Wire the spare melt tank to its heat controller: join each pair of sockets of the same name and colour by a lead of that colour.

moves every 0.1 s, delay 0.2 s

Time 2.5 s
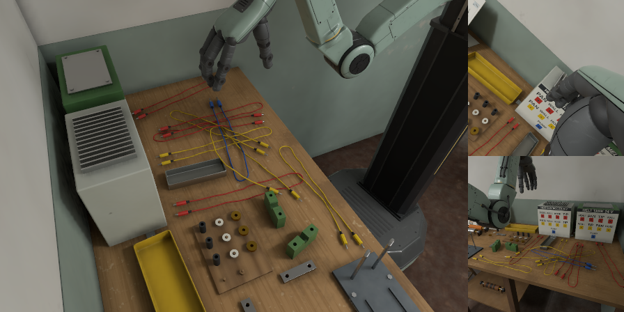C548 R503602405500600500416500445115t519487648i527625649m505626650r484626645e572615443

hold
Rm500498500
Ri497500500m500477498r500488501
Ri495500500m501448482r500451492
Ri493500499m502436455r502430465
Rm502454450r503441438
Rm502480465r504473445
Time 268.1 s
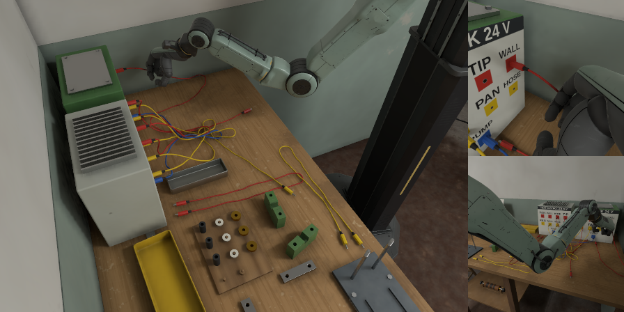C548 R429671490462588471439500579007t522538628i524575631m508552589r486549580e551656477

R472535485502490497500
R484536492502494499500
R495536497
R500533499
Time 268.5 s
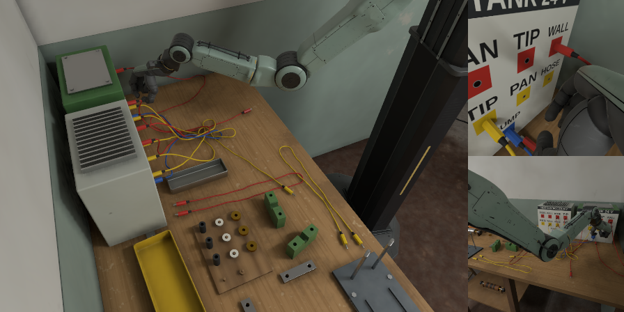C548 R416685482473591469427501568007t522538628i524576631m508552589r486549580e541648476

R501527500
R501520500500500500500t500499501
R501520500
R500521500t497498503
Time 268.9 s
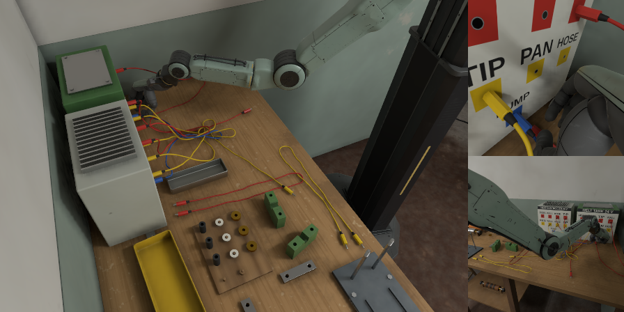C548 R414697481472591469426500567006t524539627i524576631m508552589r486549580e541648476

R500519499t497497503
R500507499t498498502
Rt499498502
hold
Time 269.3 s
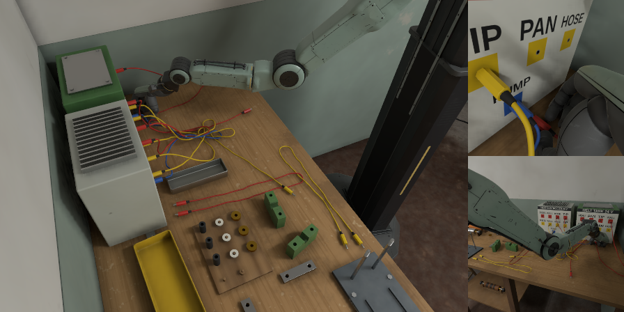C548 R414703481473591469425501567007t522538628i524575631m508552589r486549580e541648476

hold
Rt500501500i500498500
Rt501505500i501495500
hold
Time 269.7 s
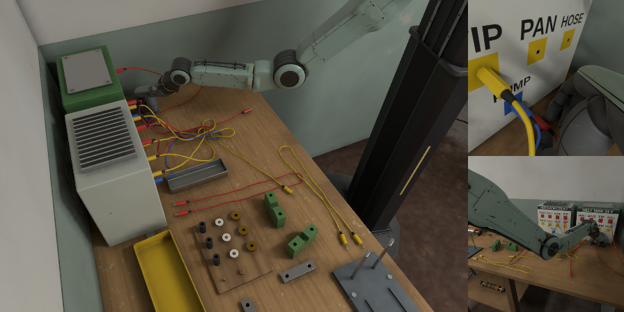C548 R414703481473591469426500567008t522537629i524575631m508552589r486549580e541648476

Ri500495500
Rt500499500i500499500
Rt500501498i500497498m500500499r500500499
Rt500505497i501493496m500500496r500500496
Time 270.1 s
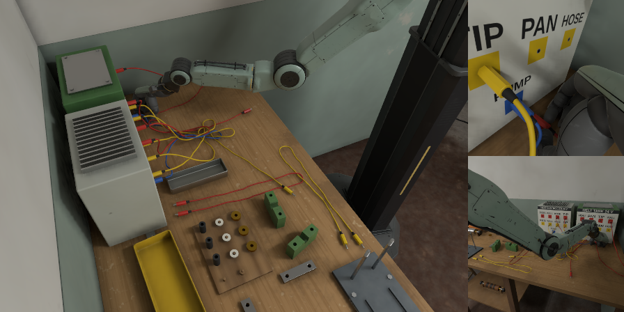C548 R414703481473591469425500567002t522541629i524571631m508552589r486549580e541648476

Rt501508497i502491496
Rt501508497m500500496r500500496
Ri501493497m500500496r500500497
Rt501508498m500500496r500500497
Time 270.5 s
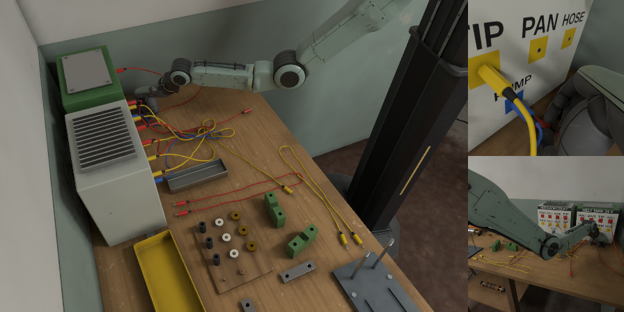C548 R414704481473591469426500567000t522541627i525568629m508552586r486549577e541648476

Ri501493497m500500496r500501497
Rm500500496r500501497
R500501501t502510496i502490495m500500496r500501497
R504500506t503516492i503485491m500501497r500501497
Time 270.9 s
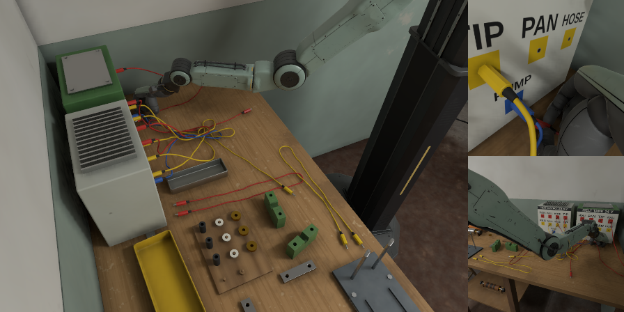C548 R414704481473591469426500567000t522542628i525567630m508552581r486549573e541648476

R509499512t503518491i503483490m500501498
R513498515t503518491m500501498r500501498
R513495515t503516492i503485491r500501498
R509486509500502500500t503512494i502488493m500501498r500501498
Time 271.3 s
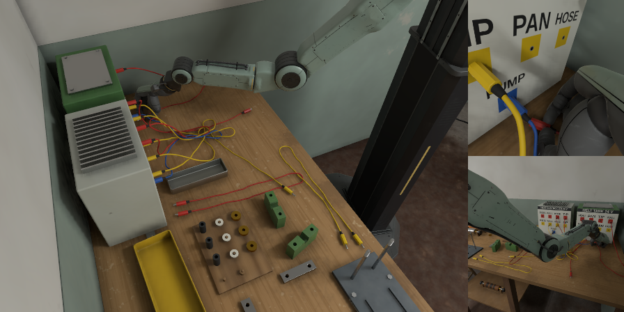C548 R416704484473591470426500567000t521543628i525567630m508553577r486550569e543650477

R504475502500505500500t502508497i500492496r500501498
R503465498500509499500t503510496i501490495r500501499
R504457497500511499500t503512495i501489494
R504453497501512499500t503514493i503487492m500500501r500500501
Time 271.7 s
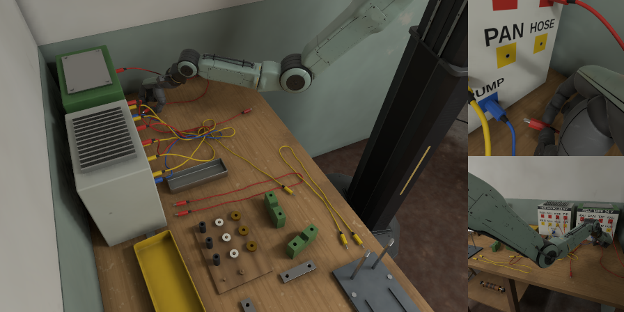C548 R420697488471591470428500570000t521543628i526567631m508554575r486552567e547653477

R505453496501513499500t503516492i503484491
R507454491500513499500t503518491i502483489
R509458484500512499500t504519490i501482489
R514469471501509499500
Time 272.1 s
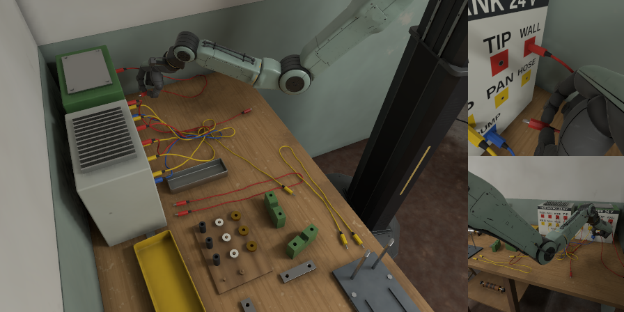C548 R422678487467592477442500582000t521543628i527567631m508555575r486552567e545651474

R519482458501507499500
R521492452500505499500
R521497450500503499500
R521499450500502499500
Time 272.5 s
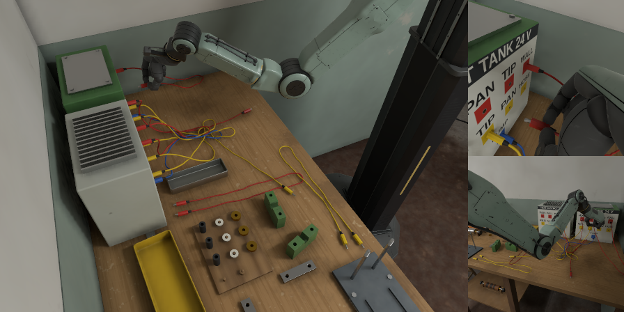C548 R429664475464592482455500589000t520543628i525567631m508555576r486552567e544650466

R521499449500502499500
R521498449500502499500
R521498449500502499500
R522499449500502499500
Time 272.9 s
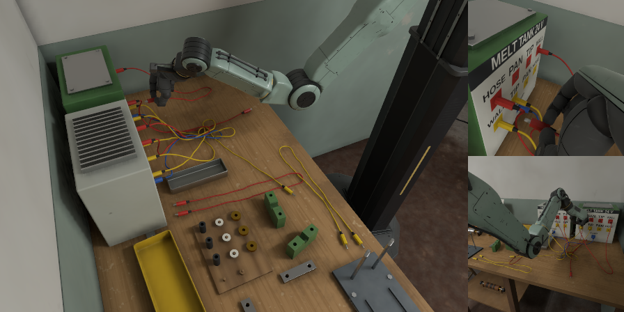C548 R438663454464592484459500591000t520543628i525567631m508555576r486552567e548653455

R522499450500503500500
R521498450499503500500
R520498450499502499500
R517499451500502499500
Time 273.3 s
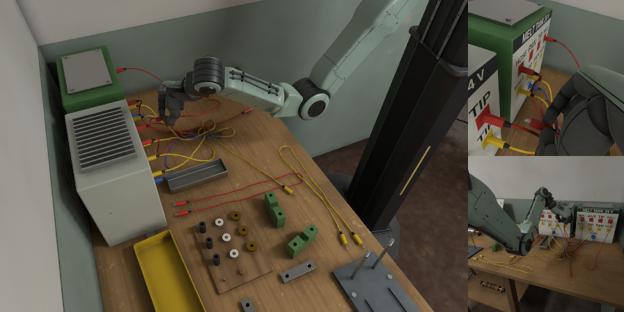C548 R448662432463592486463499593000t520543628i525567631m508555576r486552567e552653445

R512499452500502499500t504517491i504484489
R500499457i504483489
R490501464t504516492i504484490
R487501475t504518491i504483489
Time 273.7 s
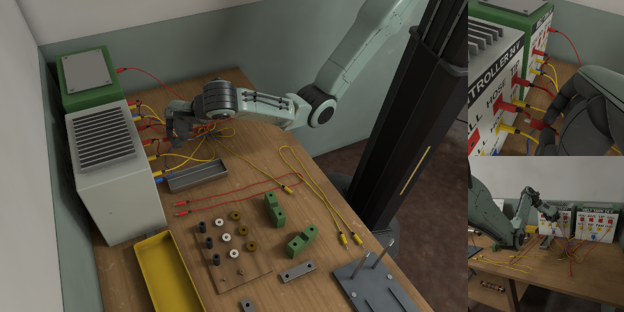C548 R456662410463592487467500594000t520543628i525567631m508555576r486552567e554649433

R489500486t504519490i504482488
R495499494
R499499499t504517491i504484489
Rt503513494i502487492m500500499r500500499
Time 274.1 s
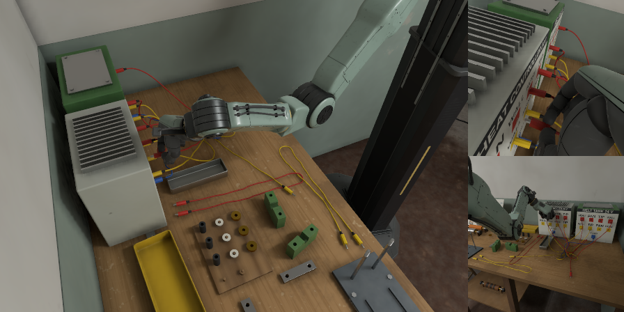C548 R451662398464592488467500594000t520543628i525567631m508555576r486552567e549642426

Rt503508496i502491495
hold
R500500500
Rr500500501
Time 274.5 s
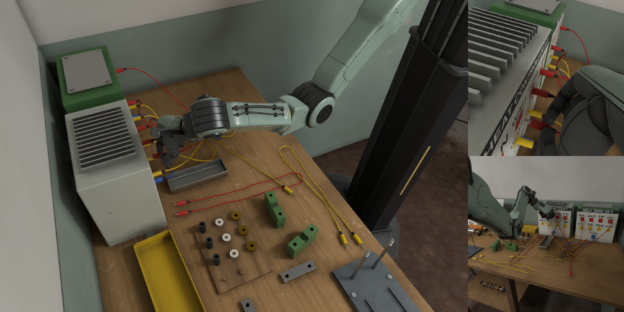C548 R451662398464592487467500594000t521543628i524567631m508555575r486552566e549642426

hold
R500500500501500499500
R499500500501500497500
R499500500501499496500
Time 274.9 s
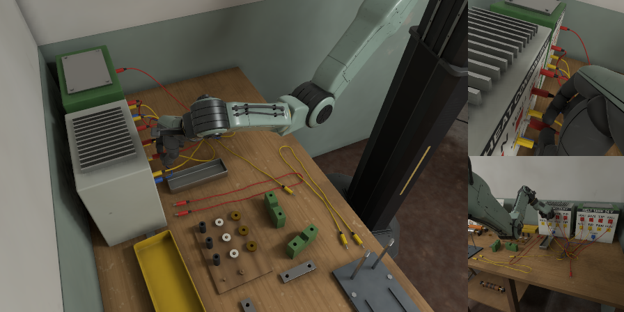C548 R451662398464592487467500594000t521543628i525567631m508555575r486552567e549642426

R499500500502499496500
R497500499502500497500
R495500498
R495500498
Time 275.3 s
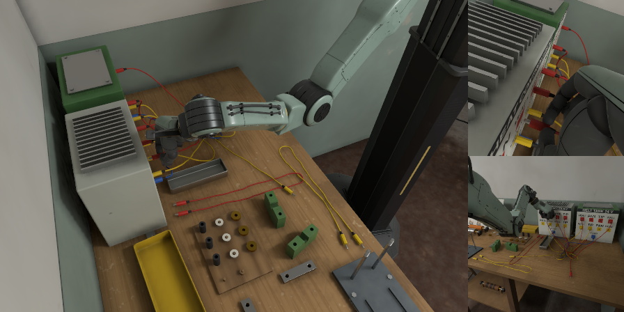C548 R450662398469595489466500594000t521543628i525567631m508555575r486552567e547640425

R494500498
Rt503511495i502489494m500500501
Rt503513494i502487492
R497500498t503515493i502486491
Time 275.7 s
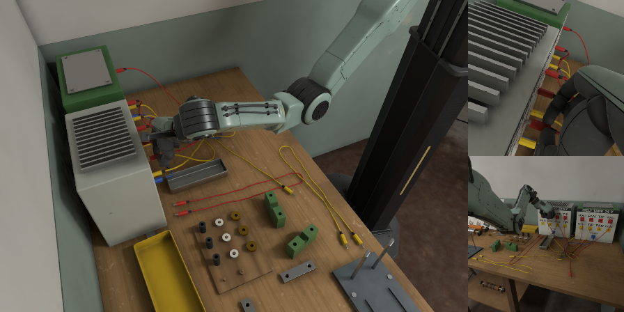C548 R449662397470595490466499594000t520543628i525567631m508555575r486552567e545637424

Rt504517492i503484490
R497500499t505519490i504482488
Rt505519490i501480487
Rt506520489i503480487
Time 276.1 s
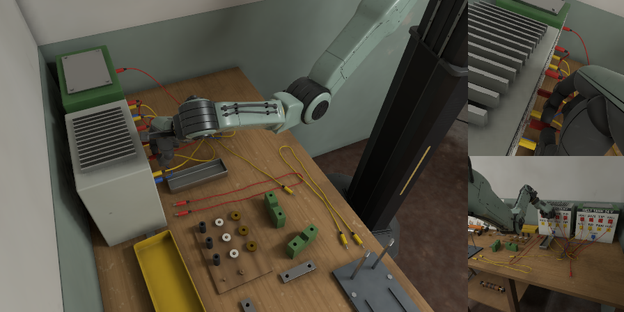C548 R448662397470595490466500594000t520544628i527567631m508555576r486552567e545637424

Rt506523486i505477484
R498500499
hold
R498500498
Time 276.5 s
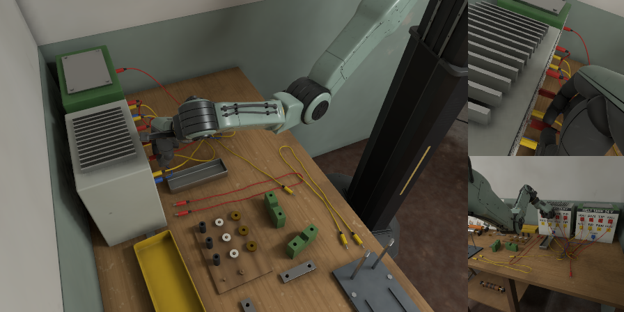C548 R448662397470595490466500594000t520544628i525567631m508555576r486552567e545637424

R497500498i505476483
R495500497
R493500497
R492500496
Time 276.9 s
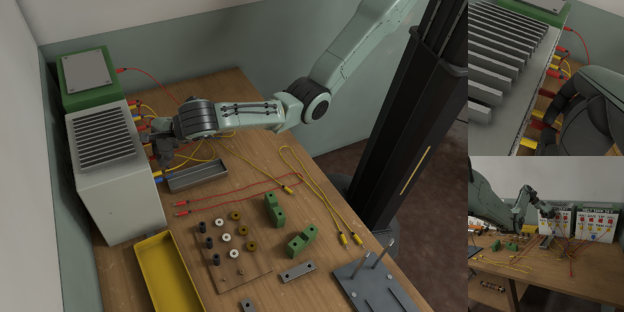C548 R448662397470595490466500594000t520544628i525567631m508555576r486552567e545637424

R491500495
R490500495
R490500495
R491500495
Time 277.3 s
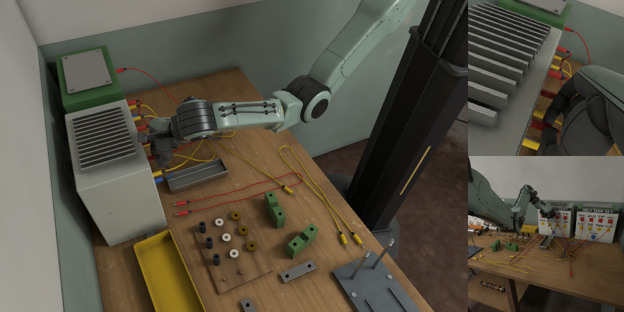C548 R447662396470595490466500594000t519544628i525567631m508555576r486552567e544635423

R490500495
hold
hold
R495500498
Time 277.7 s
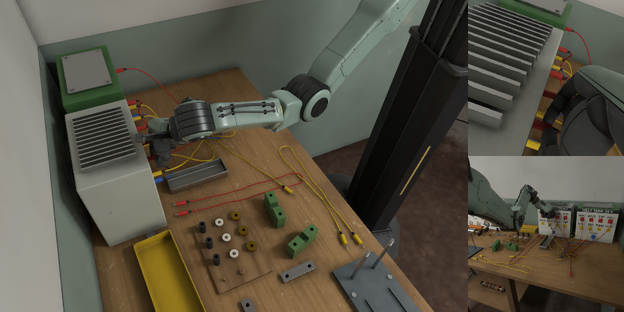C548 R447662396470595490467499594000t518544628i524568631m508555576r486552567e544634423

R499500500
R501500500
R501500500
hold
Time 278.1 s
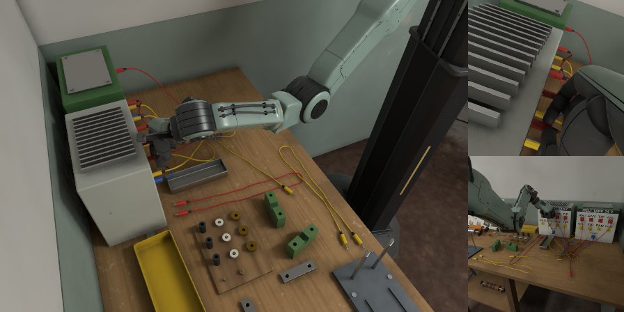C548 R447662396469595489466500594000t519544628i525567631m508555576r486552567e545636424

hold
Rt505520489i504480487m500500499
Rt504514493i503486492r500500499
R501499501t501505498i501495498
R503497502t500499500i501500500m500500501r500500501
R507490503m500500501r500500501
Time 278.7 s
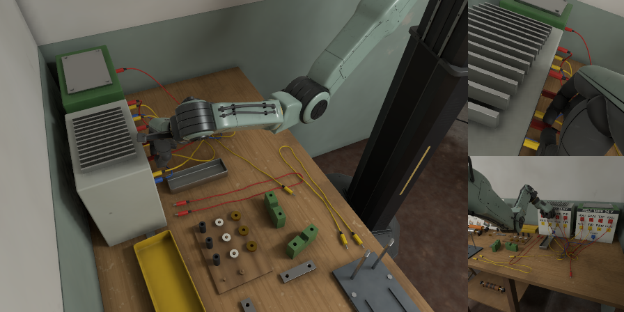C548 R447662396470595490466499594000t519544628i524567631m508555575r486552567e544636424

R513484505499499501500t500501499i500499499
R521486505498499505500t500500499i499500499m500500501
R527493506497499509500t501496500i499505500m500499506r500498505
R531498506496497511500t502495501i499507500m500499507r500499506
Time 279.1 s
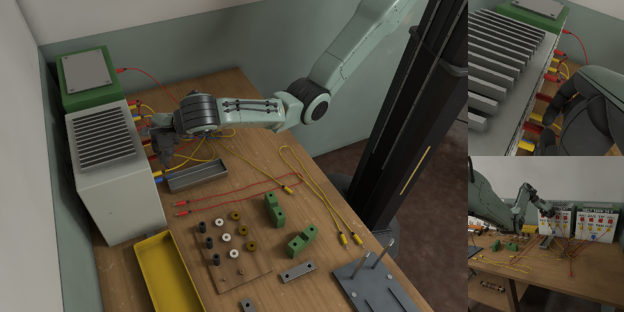C548 R450658398469594489466500594000t520543628i525567631m508555576r486552568e546638424

R533502506495494511500m500500507r500499506
R533506506495490510500t502499501m500500507r500499506
R529508505497486506500t501500500m500499506r500498505
R524510504498484503500m500500503r500498505
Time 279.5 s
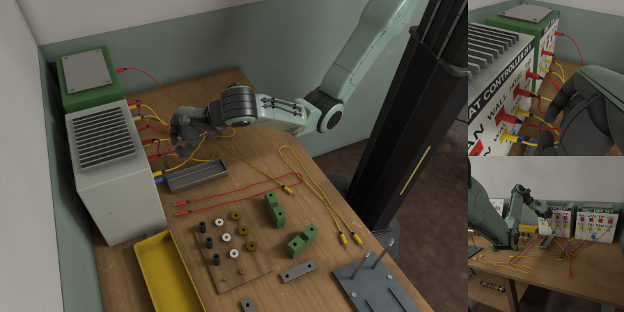C548 R463656400456588481460500592006t521539629i524573631m508554583r486551573e560652431

R520510503499483502500m500500502
R519510503499483501500m500500502
R519510503499483501500
R519510503499482501500
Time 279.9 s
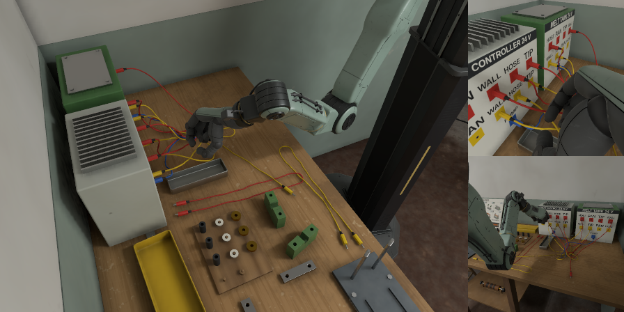C548 R474660401456584467440500580006t522539629i524574631m508553588r486548579e575664443

R519510503499482501500
R519510503499483501500
R519509502499483500500
R520509502498483500500
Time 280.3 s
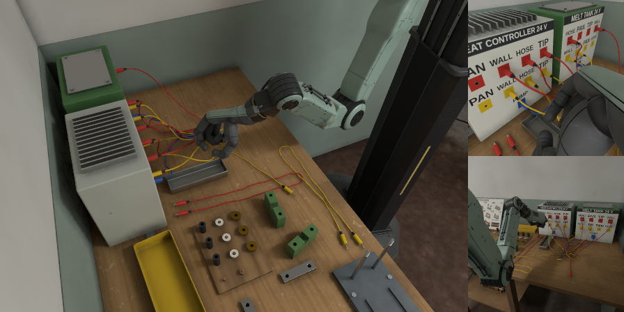C548 R483664402466583455421500561006t522539629i524574631m508553590r486548580e585669454

R519510503498483500500
R519510503499482500500
R519509502498482501500
R519509502498483501500
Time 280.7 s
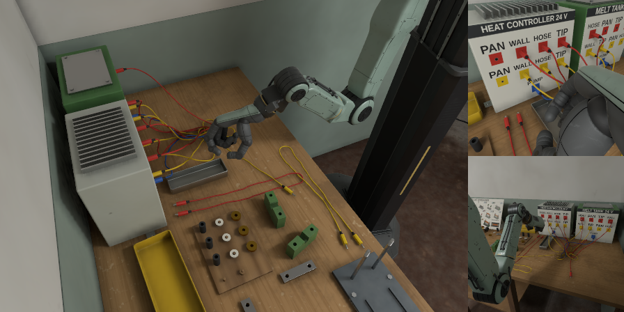C548 R492669402479582446407501538006t522539629i524574631m508553590r486548580e595672463

R519510502499483500500
R518510502499483500500
R518510503498483500500
R519510503498482499500
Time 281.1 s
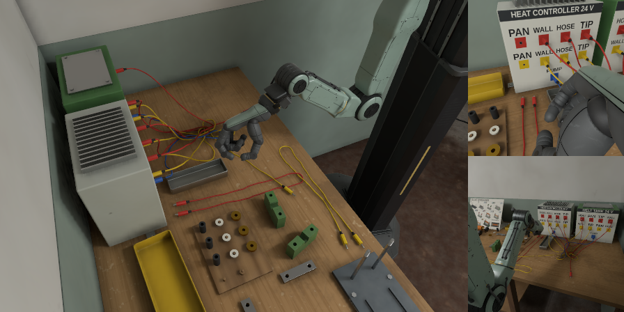C548 R501673403493581441401500511006t522539629i524574631m508553590r486548580e603673468

R519510502499482499500
R519509501499483499500
R519509502498483499500
R520510502498483499500
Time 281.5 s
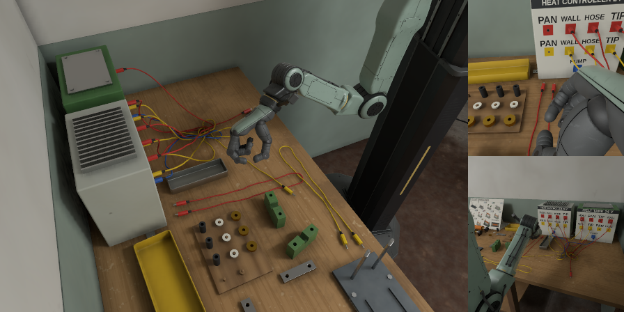C548 R511677404510579440401500484006t522539629i524574631m508553590r486548580e607673470

R523513502499482500500
R526516503499484500500
R528519503499489499500
R526519503500493499500
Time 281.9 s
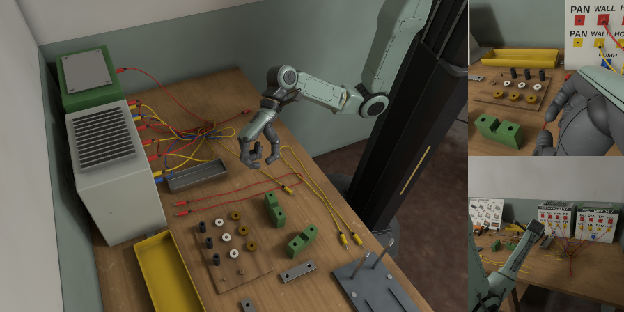C548 R521682405526578443409500458006t522539629i524574631m508553590r486548580e609673471

R519514502500496500500
R511508501
R504504501500499499500
hold
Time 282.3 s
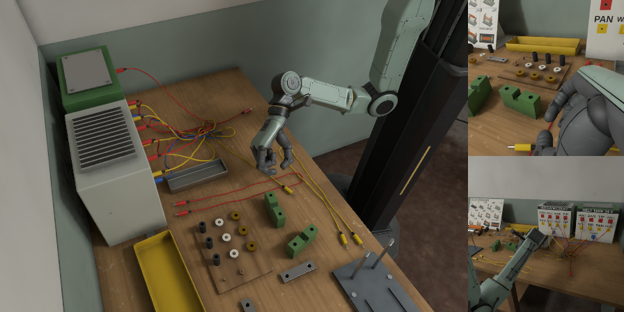C548 R532689406533577446415500448006t522539629i524574631m508553590r486548580e617673473

R500500500
hold
hold
R500499500e499504500
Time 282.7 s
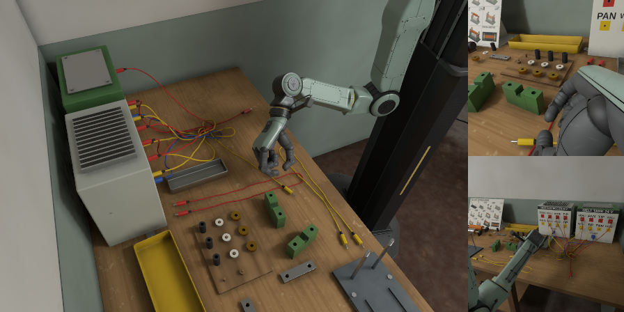C548 R533690407534577446415500447006t522539629i524574631m508553590r486548580e618673473

Re498508500
Re496512499
Re495514499
Re494517499
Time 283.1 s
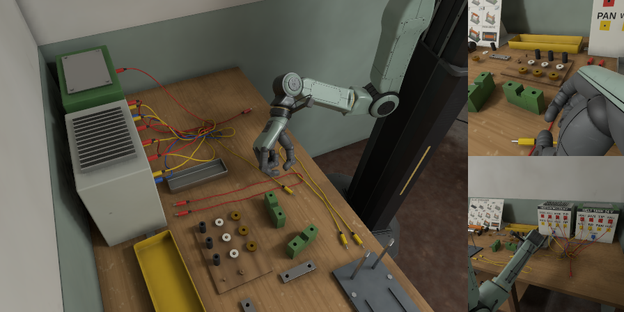C548 R533690407534577446415500447006t522539629i524574631m508553590r486548580e618675473

Re492519498
R499499500e491520498
Re490520498
Re491519498
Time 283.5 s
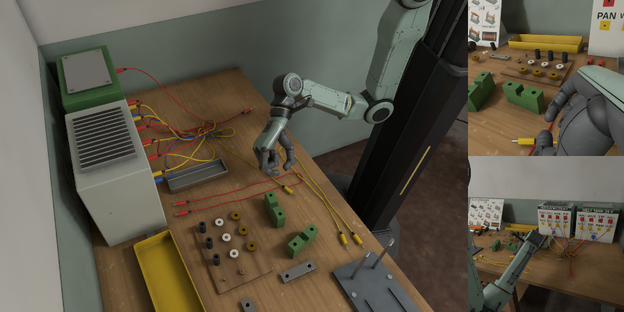C548 R533690407534577446415500447006t522539629i524574631m508553590r486548580e615682472

R500500500e491517498
Re492515499
R500500500500500500500e494511499
R500501500e496507499
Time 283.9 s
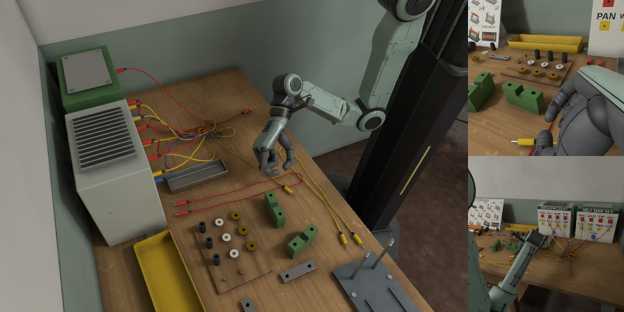C548 R533690407534577446415500447006t522539629i524574631m508553590r486548580e611690471

hold
hold
R500500500
hold
